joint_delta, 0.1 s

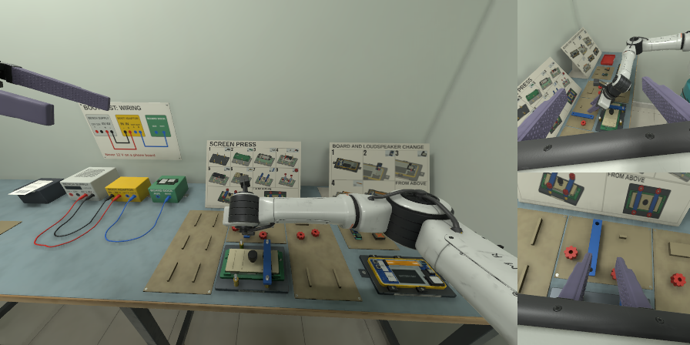R joints 82 16 -91 94 -138 87 91, 593 -50 76, 63 -12 -77, -18 -98 0, 40. L joints 93 58 -46 79 -42 91 -37, 462 217 471, 12 -92 -39, -99 -14 3, 128. Torso joints 363. Base. Camera 160 -12 506, 87 -12 -48, -13 -99 0

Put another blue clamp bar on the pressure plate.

R486463495398486441464500 L500500500500501500500500
